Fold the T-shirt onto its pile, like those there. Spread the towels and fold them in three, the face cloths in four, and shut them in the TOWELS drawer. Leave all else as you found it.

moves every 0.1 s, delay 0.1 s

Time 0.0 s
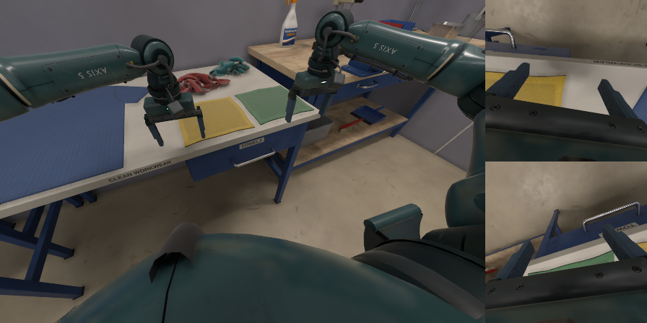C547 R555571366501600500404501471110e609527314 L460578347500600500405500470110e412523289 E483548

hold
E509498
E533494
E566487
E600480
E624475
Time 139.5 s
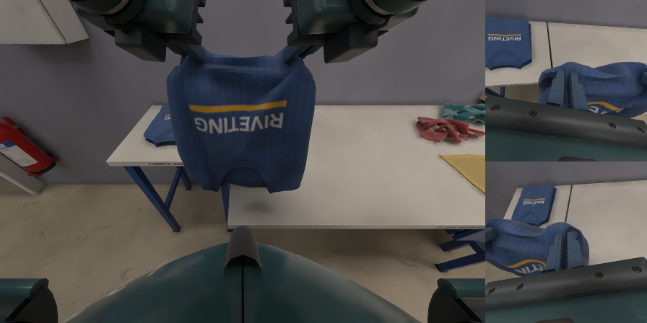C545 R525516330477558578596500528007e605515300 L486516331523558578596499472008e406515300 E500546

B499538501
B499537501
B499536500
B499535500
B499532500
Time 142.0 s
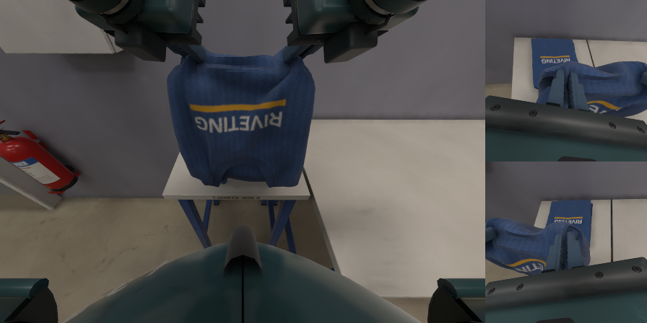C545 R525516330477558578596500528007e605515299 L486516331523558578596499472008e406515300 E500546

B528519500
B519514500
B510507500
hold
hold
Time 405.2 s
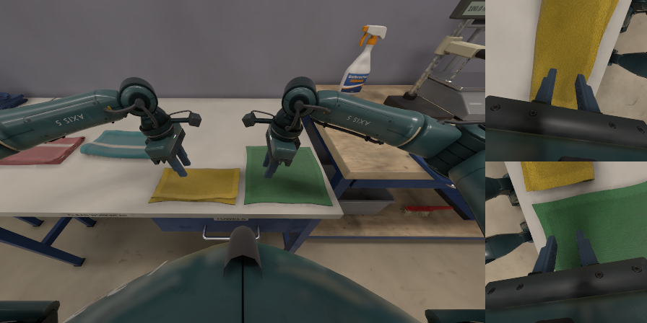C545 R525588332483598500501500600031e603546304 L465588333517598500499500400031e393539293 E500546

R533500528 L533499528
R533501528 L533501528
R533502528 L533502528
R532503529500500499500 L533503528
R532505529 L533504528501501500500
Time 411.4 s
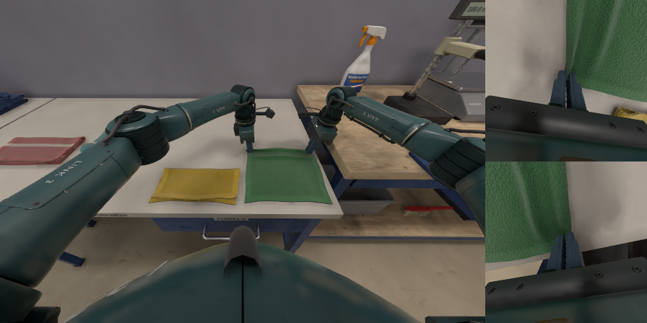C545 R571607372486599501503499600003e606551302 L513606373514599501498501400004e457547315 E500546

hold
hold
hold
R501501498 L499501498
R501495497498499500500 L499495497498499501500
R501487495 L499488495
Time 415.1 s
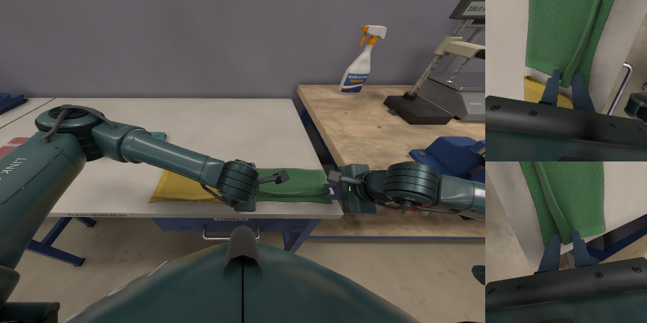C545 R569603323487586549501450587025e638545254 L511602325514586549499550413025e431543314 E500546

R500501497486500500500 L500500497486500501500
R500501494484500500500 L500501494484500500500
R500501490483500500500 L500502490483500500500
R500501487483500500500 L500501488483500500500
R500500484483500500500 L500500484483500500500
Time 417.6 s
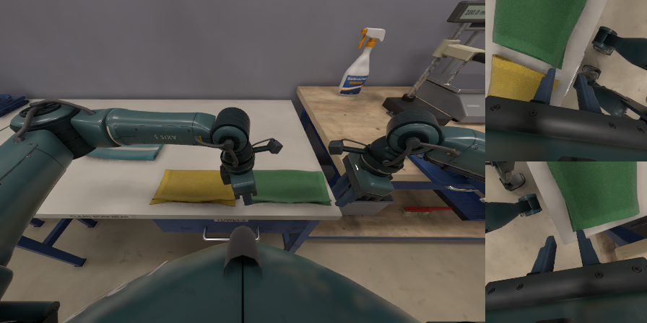C545 R569594313486599503520500598034e636544264 L508594314514599503518500402034e425541313 E500546

R500495507500517501500 L494495508500483499500
R500496507500517501500 L494496507500483499500
R500497507500517500500 L494497507500483500500
R499497508500517500500 L494498507500483500500
R499498508500517500503 L495498508500483500503
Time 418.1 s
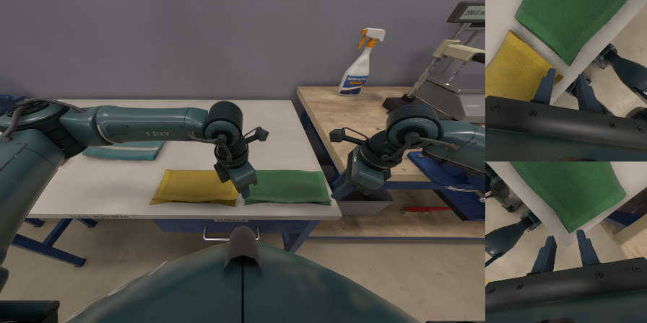C545 R569592317487599508550500587034e635544266 L505592318513599507549500413034e422540312 E500546

R499499507500517501500 L495499508500483500500
R500499507501517501500 L495499507501484500500
R500500507501517500500 L494500507501484500500
R499500507500517500500 L495501507500484500500
R499501508500517500500 L495502508500483500500
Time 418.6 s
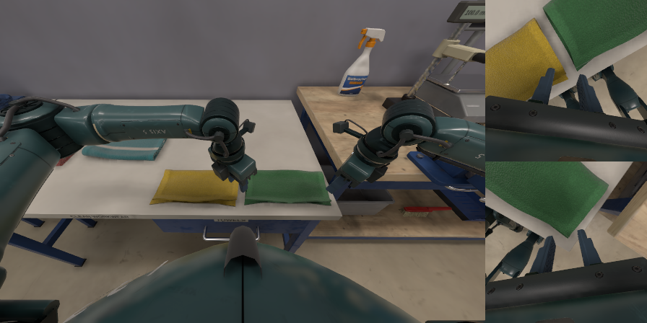C545 R568591321489599512574500567037e634544269 L502591322511599512573500432037e421540311 E500546

R499502508500517500500 L495502508500483500500
R499503508500517500500 L495502508500483500500
R499503508501517500500 L495503507500484500500
R500503507501517501500 L496504507501484500500
R500504507500517501500 L496504508501484500500e501497501
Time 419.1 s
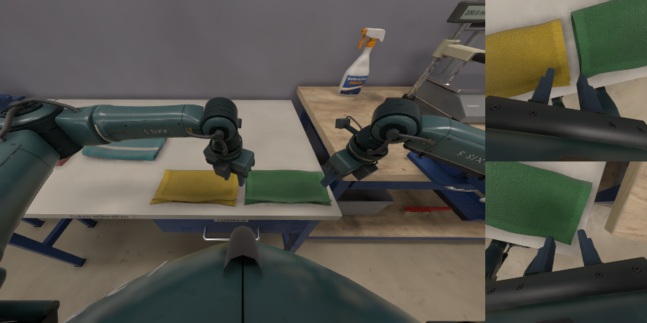C545 R568592325494599516592500539037e632546272 L499593326507599514591499458037e420540311 E500546

R499504508500517500500e496502509 L496504508500484500500e501498501
R499504509500516500500 L496504508500484500500
R499504508501515500500 L497505507501486500500
R499506506500514500500 L497506506501487500500
R500505505500511500500 L498505504500490500500
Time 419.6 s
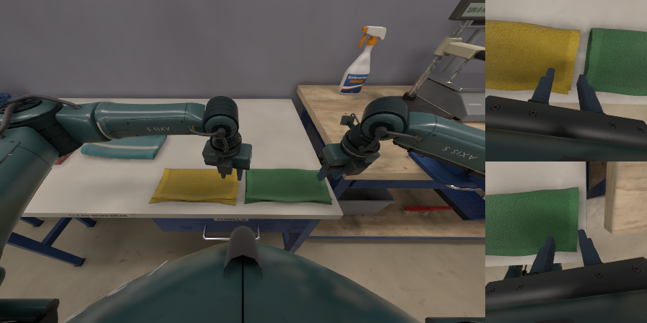C545 R568593329498598518600500510037e630546276 L497593330503599517599500486037e421539311 E500546

R500503504500508500500 L498503503500493500500
L499502502500496500500
R500501500
L500500500
R500500500
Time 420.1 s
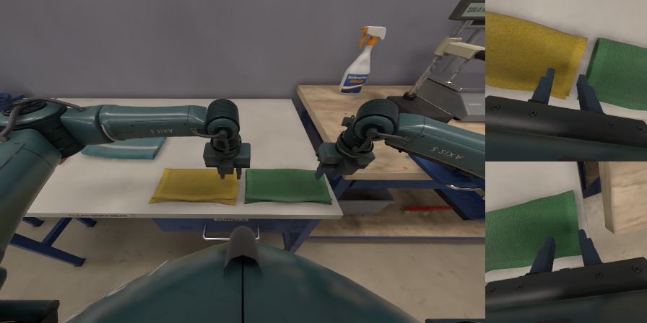C545 R567595331500598518600500497037e629547278 L496595332501599517600500498037e421540311 E500546

hold
hold
R500503500 L500503500
R499507499 L499507499
R499512499500501500500 L499511499500501500500
R499515499 L498514498
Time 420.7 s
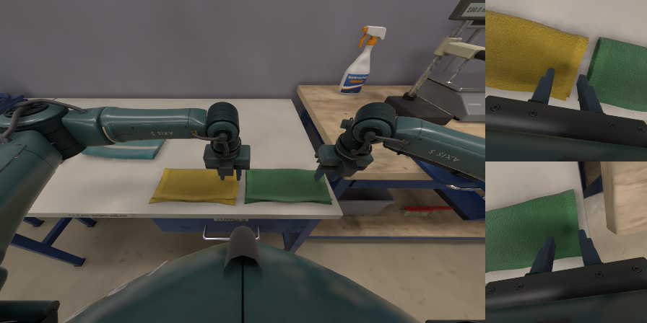C545 R567597331500598518600500497037e629547278 L496597331501599517600500497037e421541311 E500546

R499517498500501500500 L498515498500501500500
R499516498 L498516498
R499512499 L498512499
R499509499500501500500 L498508499
R500505499 L499505499
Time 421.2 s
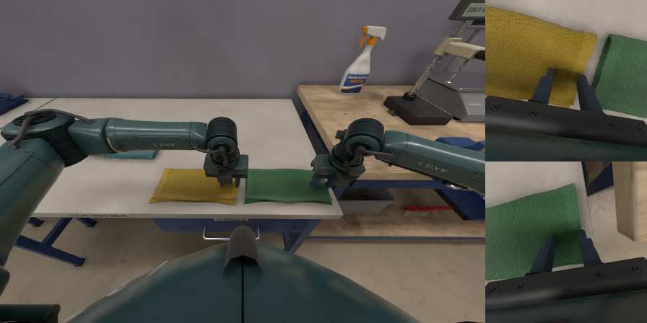C545 R567604330501598518600500496037e629550277 L495604331501599517600500496037e420544311 E500546

R500502500
hold
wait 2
R500502500 L500502500
R500504500 L500504500
R500505500 L500505500
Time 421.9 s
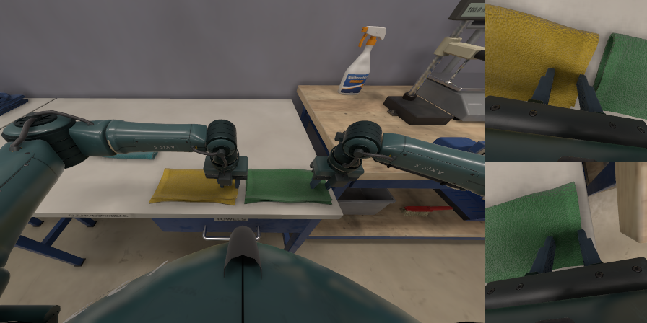C545 R567606330501598518600500495037e628551278 L495605331501599517600500496037e420545311 E500546

R500505500 L500505500
R500505500 L500505500500501500500
L500505500
hold
R500505500499500500495 L500505500500500500495
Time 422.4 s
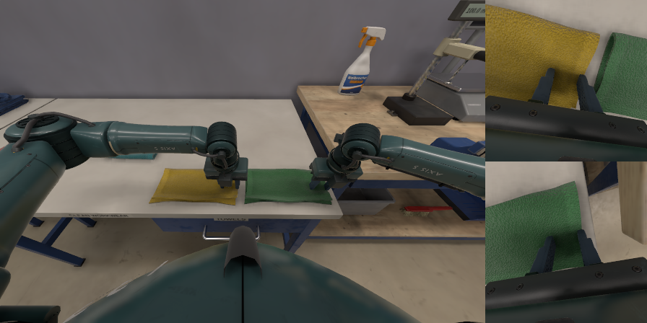C545 R567607330501598518600500495037e628551278 L495606331501598518600500495037e420546311 E500546

R499505500 L499505500
R499504500499500500493 L498505500499500500494
R498504500 L497505500
R498505500499500500495 L497505500499500500495
R497504500 L497504500
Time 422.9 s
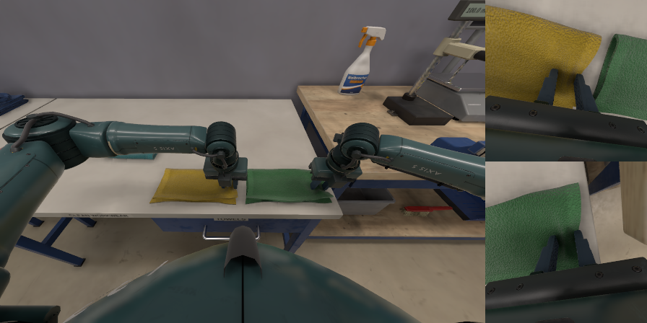C545 R566607330501598518600500495027e628551278 L494606331501598518600500495027e420546311 E500546

R498505500500500500495 L497505500500500500494
R497505500 L497505500
R497504500499500500494 L497505500499500500494
R497505500 L496505500
R498505500500500500495 L496505500499500501496
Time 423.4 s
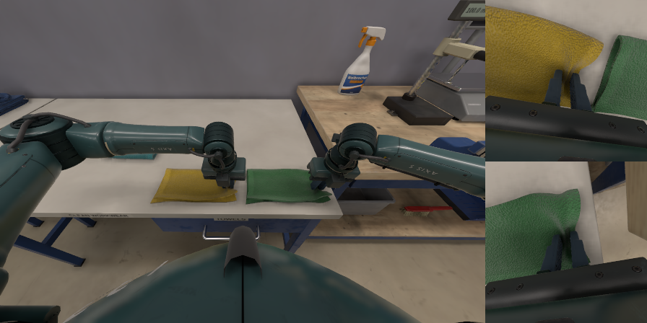C545 R565607330501598518600500495014e627552279 L493606331501598518600500495013e418546310 E500546

R497505500 L496505500
R497505500499500500497 L497505500500500500497
R497505500 L496505500
R497504500 L496505500
R497504500 L496505500499500501500
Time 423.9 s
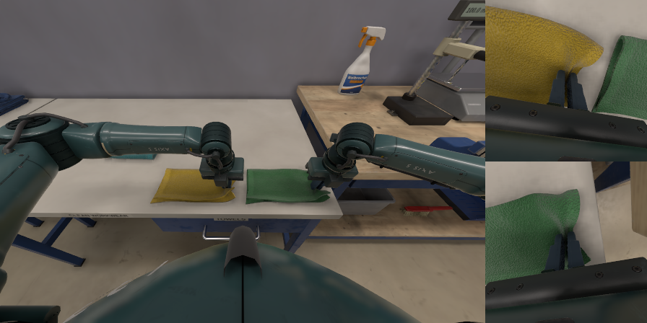C545 R564607330501598518600500495007e627552280 L492606331502598518600499495006e417546310 E500546

R496505500 L496506500
hold
L497505500
hold
hold
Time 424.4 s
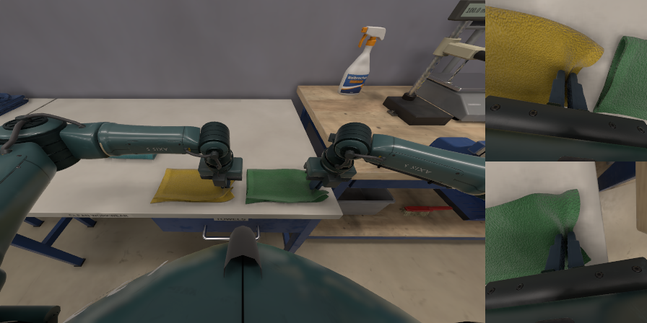C545 R563607330501598518600500495007e626552281 L491606331501598518600500495006e417546309 E500546

hold
R499500500 L498501500
R498496500 L497497500
R495490500 L495491501
R493484500 L492485501500499500490
R489482500500500498500 L489482500500499499500
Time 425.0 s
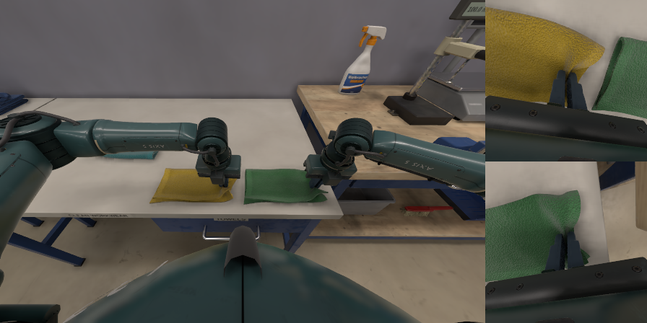C545 R561603330501599517600500495007e626551281 L490603331501598518600500495006e416544309 E500546

R485483500500500496500 L486482500500500497500
R482485500500500495500 L482484501500501495500
R481487500500500494500 L481487501499501494500
R481489500500501493500 L481490500499500493500
R480491501500501493500 L480491500500500493500
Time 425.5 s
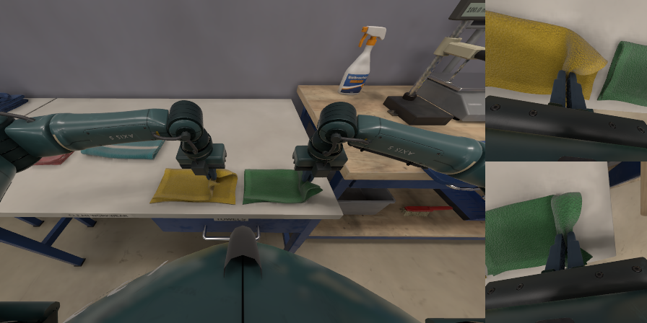C545 R553595330509598517600492495006e618550291 L481594331508598517600493495004e405541303 E500546

R479492501500501493500e473489525 L479493500500501493500
R478494500499501493500e473482524 L479494501499501493500
R478496500499501493500e472482522 L478496501499500493500
R477498500500501493490e471483520 L478497500500500493500
R477499500500501493500e468482519 L478499500500501493500
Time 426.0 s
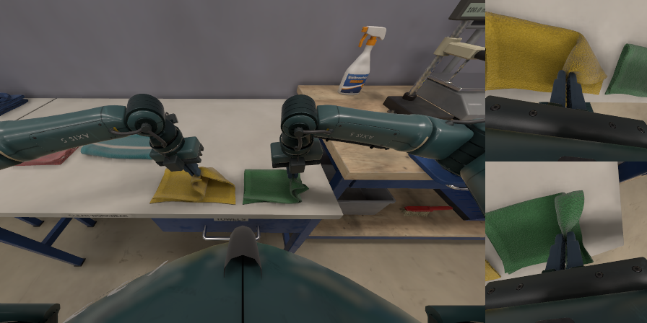C545 R541592330522596516597479493006e604544304 L469591331521596517598480494004e391542291 E500546

R477500500500500493500e468483517 L478500500500501493500
R478502500499500493500e467483514 L478502500500501492500
R478502500500501493500e464483513 L479502501500501492500
R479505500500501492500e462486511 L479506501499500492500
R479508500500501492500e460486509 L479508501500500492500
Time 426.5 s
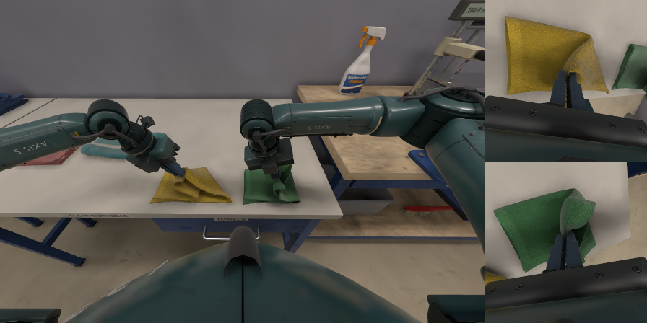C545 R529593330535592516594466492004e586536312 L458592331534593516594467493004e381544277 E500546

R481512500499501492500e462488506 L481512500500501491500
R483512500500501491500e463489504 L483512500500501491500
R487515500500501491500e463495503 L487515500500501491500
R491515500500502492500e468495501 L491515500500501491500
R495514500500502493500e475498500 L496514500500501493500
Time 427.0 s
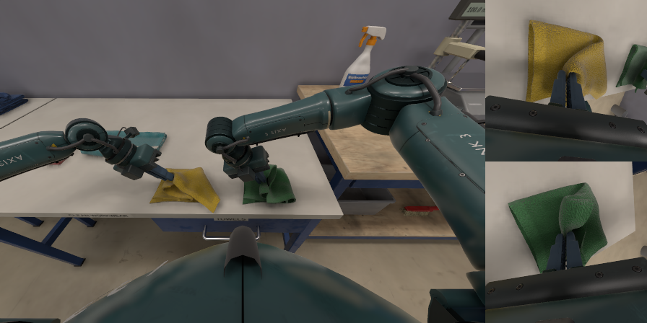C545 R520599330550586514587451490004e566529316 L449599331549586515587452491004e375544265 E500546

R498510500500501495500e483497499 L498510500500501495500
R499505500 L499505500
R500501500
hold
hold
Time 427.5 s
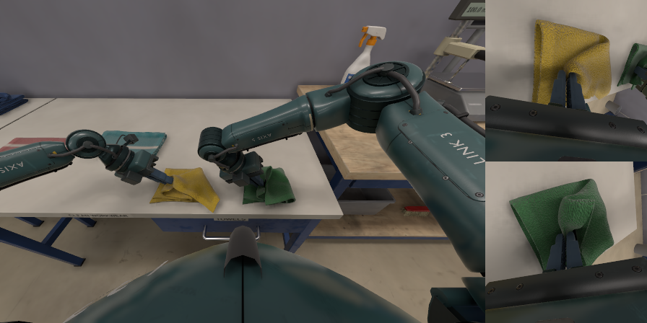C545 R519602330555583514584447489004e558527315 L448602331554583515584447490004e375545263 E500546

R500500500500500499500
R500500500500500499510 L500500500500500500510
R500500500500500500504 L501500500500500500503
R499500500500500501507 L501499500500500501509
R498499500499500503500 L501499500500500502500
R498499500499499505519 L500499500500500504519
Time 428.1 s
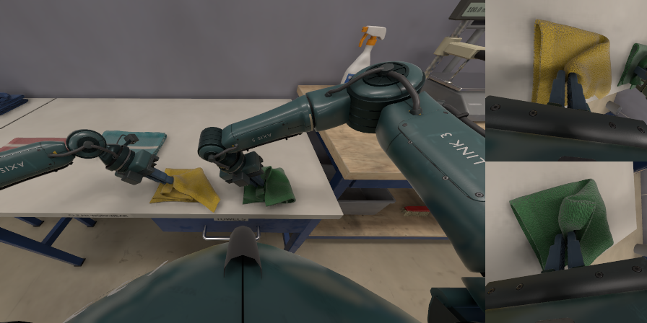C545 R519602330554583514584447489009e558527315 L448602331553583515585448490009e375545263 E500546

R497499500500499508500 L500499500499499508500
R496499500501498511508 L500499500499498511509
R495500500500498514500 L498500499500498514500
R495501500500497516500 L495501498501498516500
R495501500500497517500 L493502498501497517500
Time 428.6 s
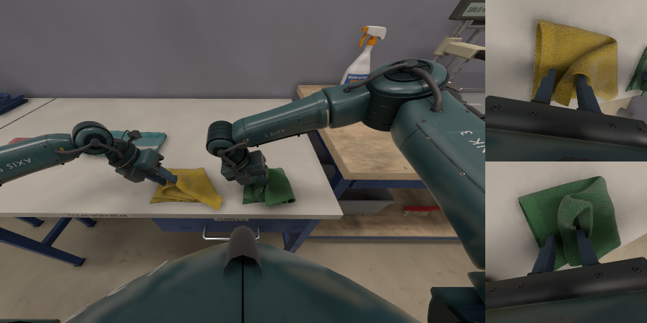C545 R517602330539591515592462491033e566527315 L448601331539591515592462493033e376545267 E500546

R494501499501497517500 L492502498500497517500
R492502500500498517500 L490502499500497517500
R489502500500498517500 L488502499500497516500
R486502500500497516500 L485501499500497516500e507495513
R484501500501497515500 L483501499500497515500
